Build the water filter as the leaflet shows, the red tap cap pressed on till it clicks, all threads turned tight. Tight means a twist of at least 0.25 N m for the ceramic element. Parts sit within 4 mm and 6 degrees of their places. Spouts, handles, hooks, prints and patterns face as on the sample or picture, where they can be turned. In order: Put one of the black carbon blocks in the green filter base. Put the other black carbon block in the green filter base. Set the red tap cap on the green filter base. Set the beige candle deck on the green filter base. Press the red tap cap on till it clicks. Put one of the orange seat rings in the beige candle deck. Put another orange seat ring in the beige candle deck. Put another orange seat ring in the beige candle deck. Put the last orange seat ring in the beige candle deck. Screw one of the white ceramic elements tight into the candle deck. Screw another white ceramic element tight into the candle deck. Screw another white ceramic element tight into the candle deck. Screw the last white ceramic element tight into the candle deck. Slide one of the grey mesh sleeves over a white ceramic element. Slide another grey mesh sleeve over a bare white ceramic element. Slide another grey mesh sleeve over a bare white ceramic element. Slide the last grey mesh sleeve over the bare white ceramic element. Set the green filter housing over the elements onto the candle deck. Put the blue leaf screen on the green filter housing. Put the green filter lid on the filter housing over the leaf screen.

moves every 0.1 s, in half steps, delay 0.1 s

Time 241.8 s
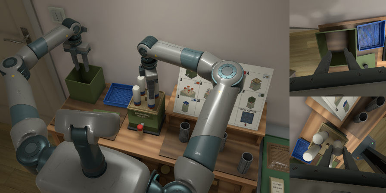C546 R498731477501600500507500400035e565660424 L405746540500600500596500472046e358684468

R500502496500644500500
R500502496500642500500e481470497
R500502496500644500500
R500502496500642500500
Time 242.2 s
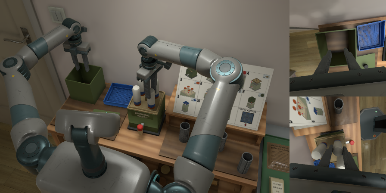C546 R498731477500600499435500424035e563655422 L405745540500600500596500472046e358684468

R502502496500644500500
R502502496500642500500e477464492
R502502496500644500500
R502502496500644500500
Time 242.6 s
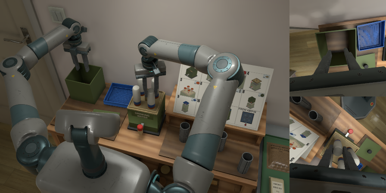C546 R498731477500600499400499492035e561649420 L405745540500600500596500472046e358684468

R501502498500644500500
R501502498498642499500
R501502498498642499500
R499502497500644500500e460456489
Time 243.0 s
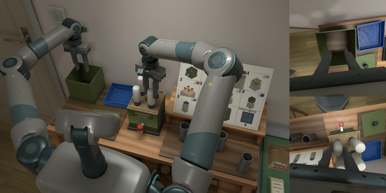C546 R498731477499600499423500564036e557643418 L405745540500600500596500472046e358684468

R499500497501648498500
R499500497501648498500
R498500499501648498500
R500498500501644498492
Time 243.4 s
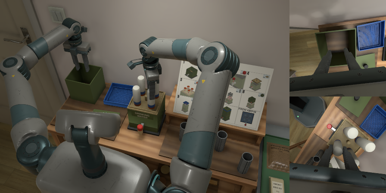C546 R498732477499600500490500599036e551635416 L405745540500600500596500472046e358684468

R500498500500628500500
R500498500500604500500
R501498498500572500500
R503498499
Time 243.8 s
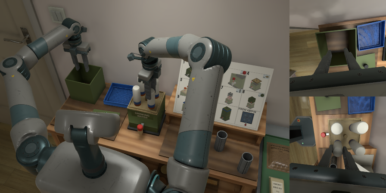C546 R498732477500600500550500587035e544629413 L405745540501600500596500472046e358684468

R503498499500524500504
hold
hold
hold
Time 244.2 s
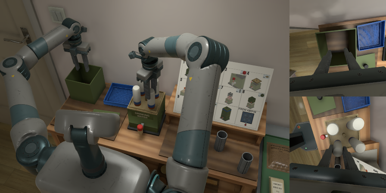C546 R498732477500600500560500580035e542627413 L405745540500600500596500472046e358684468

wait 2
R503498499500506500510
R503498499502506501509
hold
R500498496
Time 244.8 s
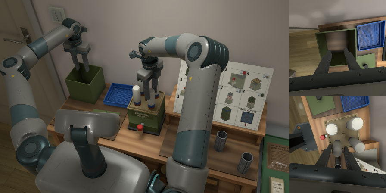C546 R498732477499600500561500579044e542627413 L405745540500600500596500472046e358684468

R502480492500496500500
R507450492500490500500
R521430487500464500503
R544430474500426500500
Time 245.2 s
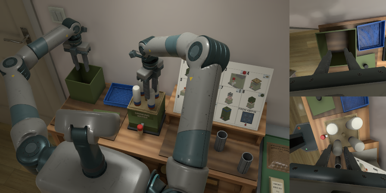C546 R498730477499600501560500580044e543626412 L405745540500600500596500472046e358684468

R564454462500392500500
R579482457500370500500
R584510455500362500503
R584530455500358500500
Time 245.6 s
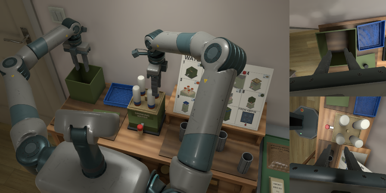C546 R506721472499600501516500599047e555626407 L405745540501600500596499472046e358684468

R582546454500356500500
R581556453500356500500e604572485
R582570451500356500503e598578483
R582582451500356500500e595584481
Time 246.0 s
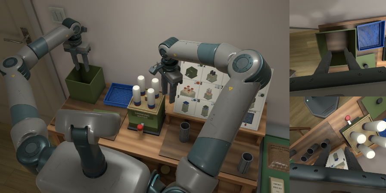C546 R519727466499600500442499582050e574636404 L405745540500600500596500472046e358684468

R580596455500360500500e591592484
R576610457500368500500e583596486
R563616464500390500500
R545612472500420500500
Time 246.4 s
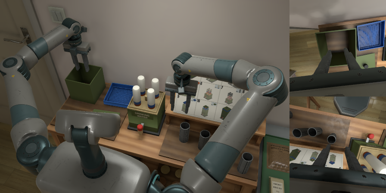C546 R532742459499600499402500519053e589649400 L405745540501600500596499472046e358684468

R529588481500450500503
R514554487
hold
hold
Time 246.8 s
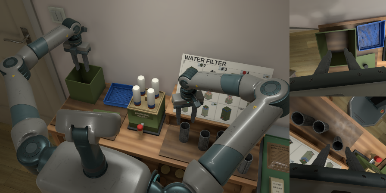C546 R538757456500600499402499482056e595660400 L405745540500600500596500472046e358684468

R502502496
hold
hold
R501498498
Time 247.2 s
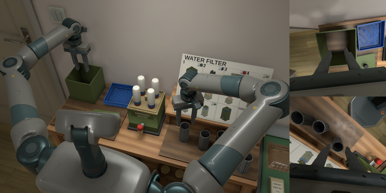C546 R538758455500600499402500481056e595661400 L405745540500600500596500472046e358684468

hold
hold
R499522497503496499500
R499544497503494499500
R497560496503494499500
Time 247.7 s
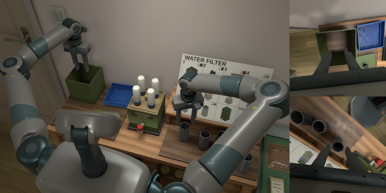C546 R538760455500600500402500481056e595661400 L405745540500600500596500472046e358684468

R499556497502496501500
R499540497
hold
hold
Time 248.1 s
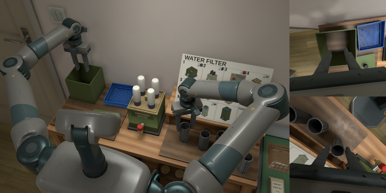C546 R538768456500600500402500478056e595666402 L405746540500600500596500472046e358684468

R502500496500500500486
Re495498504
R501500498
hold
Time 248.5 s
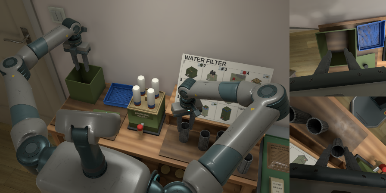C546 R538769455500600500402500478045e595666403 L405745540500600500596500472046e358684468

hold
hold
R501470498
R501438498
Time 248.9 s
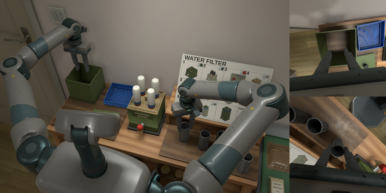C546 R538768456500600500402500478045e595666403 L405745540500600500596500472046e358684468

R498398499502498501500
R496374500e494436474
R491360504500496500500
R485356510500494500500
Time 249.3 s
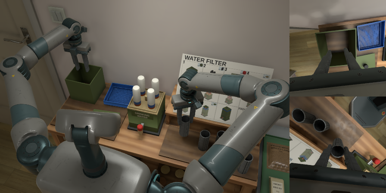C546 R537754456500600501403500478045e595660400 L405745540500600500596500472046e358684468

R477358517500490500500
R469360524500486500500
R460364531500482500500e449444513
R452368537500478500500e440448522
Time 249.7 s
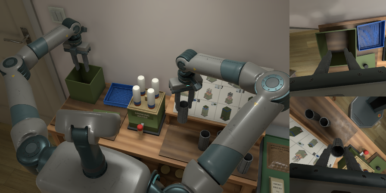C546 R534731459500600501404500472045e592649397 L405745540500600500596500472046e358684468

R444376544500474500500e430454532
R435384551500470500500
R426394560500466500500
R418404566500464500500
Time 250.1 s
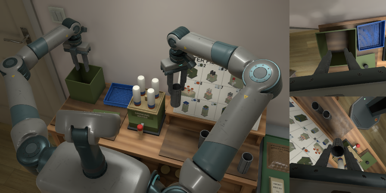C546 R525712467500600500409500459045e582641401 L405745540500600500596500472046e358684468

R410418572502460501500
R406430576502458501500
R399444579502456501500
R397456583502454501500
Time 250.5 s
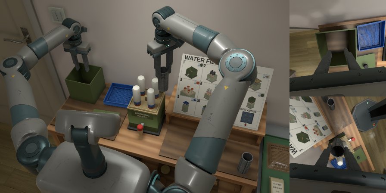C546 R510699479499600500420499440045e566638411 L405745540500600500596500472046e358684468

R394474585503452499500
R395492583503454499500
R408516572503460499500
R431534555502468501500
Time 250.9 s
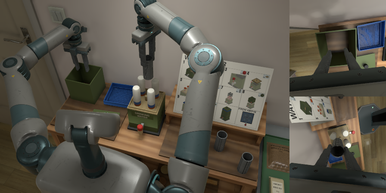C546 R494695493499600500438499422045e545641422 L405745540500600500596500472046e358684468

R458534534502480501500
hold
hold
hold
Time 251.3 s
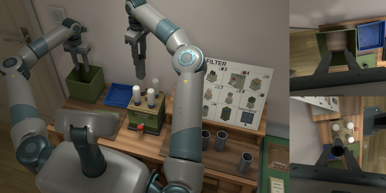C546 R486700499499600500447500415045e533647428 L405746540500600500596500472046e358684468

hold
hold
hold
hold
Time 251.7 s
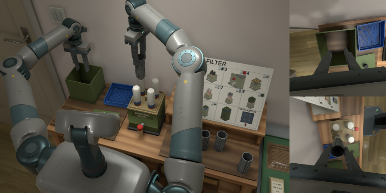C546 R486700499499600500447500415045e533647428 L405745540500600500596500472046e358684468

R503498495e490498501
R506498494
hold
hold
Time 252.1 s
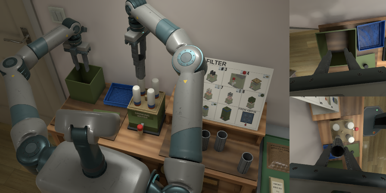C546 R486700499499600500447500415045e533646428 L405745540500600500596500472046e358684468

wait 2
R500502496
R499508493501500498500
R499518493
R501530494
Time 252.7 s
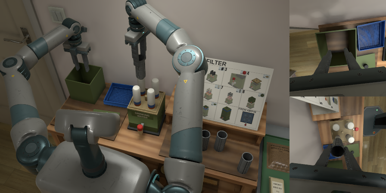C546 R486700499499600500447500415045e533646427 L405745540500600500596500472046e358684468

R502550496
R502570496
R502590496
R502602496
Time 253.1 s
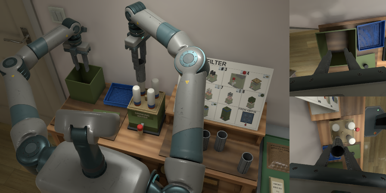C546 R486707499500600501447501415045e535649428 L405745540501600500596500472046e358684468

R502600496
R500590496
R501572494
R501556494
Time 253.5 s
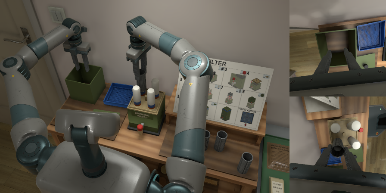C546 R486723499500600500447500415045e539656431 L405745540500600500596500472046e358684468

R502534496
hold
R502504496
R502500496500500500500
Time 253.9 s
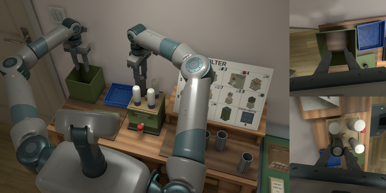C546 R486730499500600500447500415045e541659432 L405745540500600500596500472046e358684468

hold
hold
R502502496500500500510
R500502496500500500507
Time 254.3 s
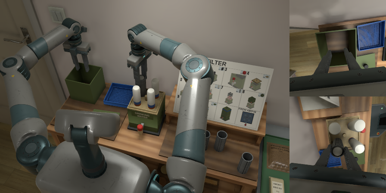C546 R486730499500600500447500415046e541660432 L405745540500600500596500472046e358684468

hold
hold
R502492496
R502468496
R506440494
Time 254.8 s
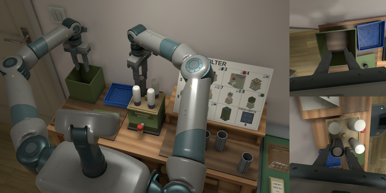C546 R486731499500600500447500415052e541660432 L405745540500600500596500472046e358684468

R522418480500494500500
R546414462500486500500
R578440442500478500500
R598470426500472500500e607472454
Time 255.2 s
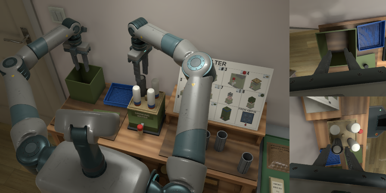C546 R489721497500600500449500414052e543654429 L405746540501600500596499472046e358684468

R609502419500468500500
R611522415498468499500
R609536414498468499500
R606544415498468499500
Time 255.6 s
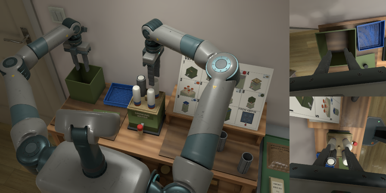C546 R505718485500600501464501407052e562651421 L405745540500600500596500472046e358684468

R605548417497468501500
R605552417497468501500e608534436
R606556419497468501500e603536433
R604560420498468499503
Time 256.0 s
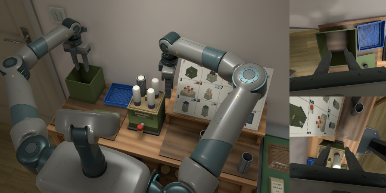C546 R521726473500600500481500402052e581655411 L405745540501600500596499472046e358684468

R601564421500470500500
R601566421500470500500
R600568423500472500500
R597572423498472499500
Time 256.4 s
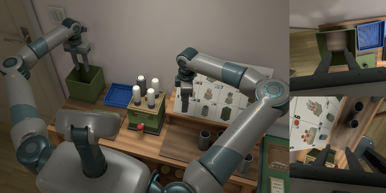C546 R537736460500600501498501400055e597661399 L405745540501600500596499472046e358684468

R593578426498472499500e569554424
R589582430498474499500e561550426
R576582441498478499500
R557576454500482500500
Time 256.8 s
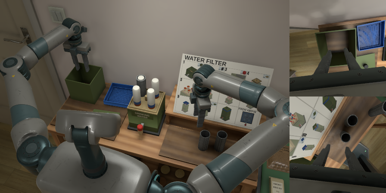C546 R552748449500600500513500401055e609670386 L405745540500600500596500472046e358684468

R534554471
hold
hold
R502500496
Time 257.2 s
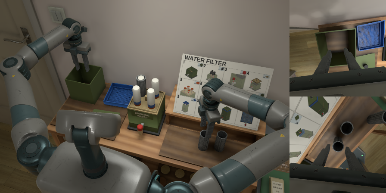C546 R560758444500600500521500402055e614676379 L405745540500600500596500472046e358684468

hold
hold
hold
hold
hold
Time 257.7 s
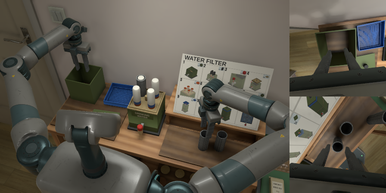C546 R560758443500600500521500402055e614676379 L405745540500600500596500472046e358684468

R498498499
hold
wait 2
R499522497
R499546497
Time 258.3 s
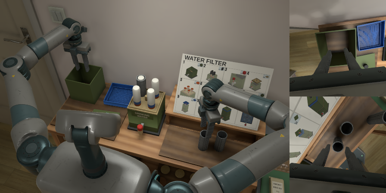C546 R560758444500600500521500402055e614676379 L405745540500600500596500472046e358684468

R500560496
R501556498
R501538498
R499520497500500500500
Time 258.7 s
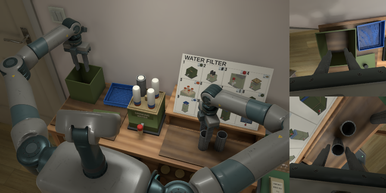C546 R560767444500600500521500402055e614680381 L405745540500600500596500472046e358684468

hold
R499500497500500500487
hold
hold
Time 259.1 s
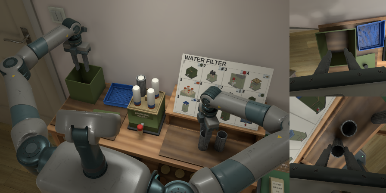C546 R560769443500600500521500402045e614681381 L405745540500600500596500472046e358684468

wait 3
R493470505500496500500
R482440513500492500500e487468516
R466406529500486500500e474448531
R451390539500480500500e461440545
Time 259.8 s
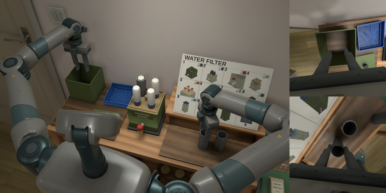C546 R559766444500600500523500403045e613680382 L405745540500600500596500472046e358684468

R440380551500476500500e450436557
R432380556500472500500e442436564
R429382559500472500500
R426386560500470500500
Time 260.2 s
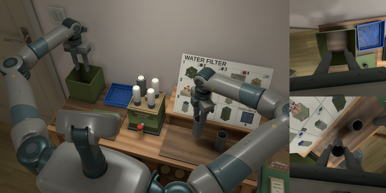C546 R551748452500600500534500406045e607670389 L405745540500600500596500472046e358684468

R425388561500470500500
R423388565502468501500
R422390567502468501500
R421394568502468501500
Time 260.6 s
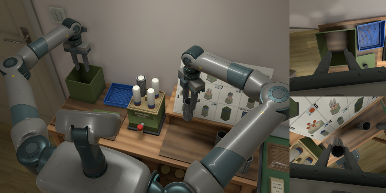C546 R539730462500600499549499413045e596661399 L405745540500600500596500472046e358684468

R419396567502468501500e402454565
R418398569500466500500e394454563
R416402570500466500500
R414404573502464501500
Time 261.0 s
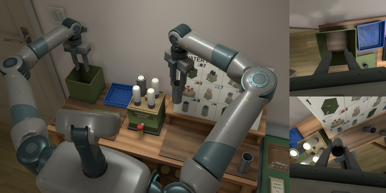C546 R526714474500600499564499423045e582653409 L405746540500600500596500472046e358684468

R410414576502464501500
R409426578502464501500
R418462569503468499500
R434498553503474499500
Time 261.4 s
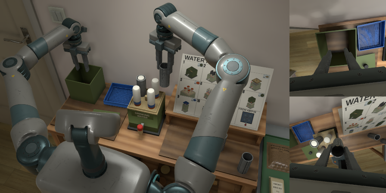C546 R512700486500600499578500437045e562648419 L405745540500600500596500472046e358684468

R459514532503482499500
hold
R496504503
hold
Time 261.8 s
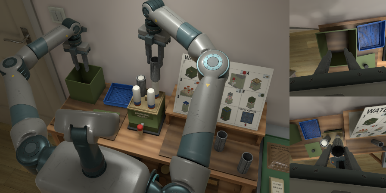C546 R503700494500600500585500447045e551650425 L405746540501600500596500472046e358684468

hold
hold
R499504497
R500512496
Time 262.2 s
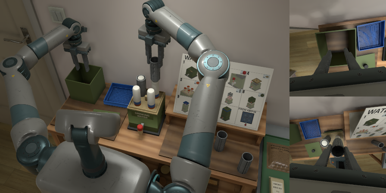C546 R503700494500600500585500447045e551650425 L405745540500600500596500472046e358684468

R500522496
R503532495
R502550496
R502568496
